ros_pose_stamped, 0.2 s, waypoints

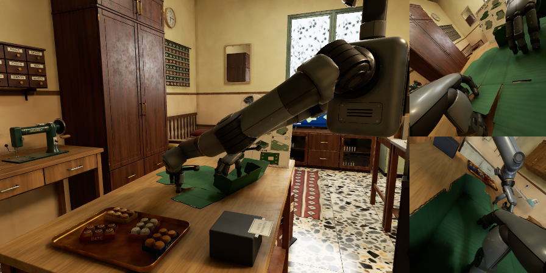R 579 -73 16, 7 1 -100, 21 98 3, 96, tips 17 -12 121, 29 106 123, 6 107 125, -18 107 121. L 701 143 6, 17 -16 -97, -67 71 -23, 21, tips 17 -20 108, 26 -72 109, 6 -44 75, -13 -40 67. Camera -71 909 400, 62 -77 -15, -78 -63 -1
right_pose: {position: {x: 0.5786, y: -0.0729, z: 0.0162}, orientation: {x: 0.105, y: 0.994, z: 0.010, w: 0.036}}
right_gripper: {position: 0.0960}
right_thumb: {thumb_x: 0.0172, thumb_y: -0.0122, thumb_z: 0.1212}
right_index: {index_x: 0.0291, index_y: 0.1061, index_z: 0.1234}
right_middle: {middle_x: 0.0056, middle_y: 0.1073, middle_z: 0.1246}
right_ring: {ring_x: -0.0180, ring_y: 0.1066, ring_z: 0.1212}
left_pose: {position: {x: 0.7007, y: 0.1425, z: 0.0060}, orientation: {x: -0.368, y: 0.923, z: -0.106, w: 0.050}}
left_gripper: {position: 0.0212}
left_thumb: {thumb_x: 0.0172, thumb_y: -0.0203, thumb_z: 0.1078}
left_index: {index_x: 0.0263, index_y: -0.0723, index_z: 0.1089}
left_middle: {middle_x: 0.0056, middle_y: -0.0437, middle_z: 0.0750}
left_ring: {ring_x: -0.0131, ring_y: -0.0404, ring_z: 0.0668}

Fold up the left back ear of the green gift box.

right_pose: {position: {x: 0.5772, y: -0.0734, z: 0.0021}, orientation: {x: 0.107, y: 0.994, z: 0.002, w: 0.028}}
right_gripper: {position: 0.0877}
right_thumb: {thumb_x: 0.0180, thumb_y: -0.0080, thumb_z: 0.1216}
right_index: {index_x: 0.0289, index_y: 0.1066, index_z: 0.1230}
right_middle: {middle_x: 0.0056, middle_y: 0.1056, middle_z: 0.1264}
right_ring: {ring_x: -0.0178, ring_y: 0.1068, ring_z: 0.1212}
left_pose: {position: {x: 0.7024, y: 0.1306, z: 0.0098}, orientation: {x: -0.360, y: 0.926, z: -0.104, w: 0.045}}
left_gripper: {position: 0.0207}
left_thumb: {thumb_x: 0.0179, thumb_y: -0.0206, thumb_z: 0.1075}
left_index: {index_x: 0.0262, index_y: -0.0718, index_z: 0.1094}
left_middle: {middle_x: 0.0056, middle_y: -0.0437, middle_z: 0.0751}
left_ring: {ring_x: -0.0132, ring_y: -0.0404, ring_z: 0.0669}
